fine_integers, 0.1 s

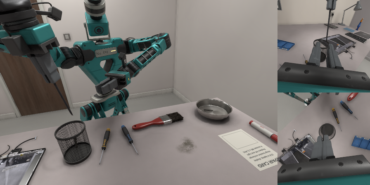R 433 -406 272, -13 20 -97, 88 48 -2, 5. L 408 -254 179, 21 -97 -8, -98 -21 0, 20. Camera 846 -504 369, -64 65 -41, 73 68 -7
43277,-40630,27155,-14860,-25122,-1634,456,40800,-25417,17864,14338,-11577,13202,1986

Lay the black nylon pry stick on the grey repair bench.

42732,-37677,26969,-17093,-24293,-1427,35,40805,-25429,17851,14345,-11576,13201,1986
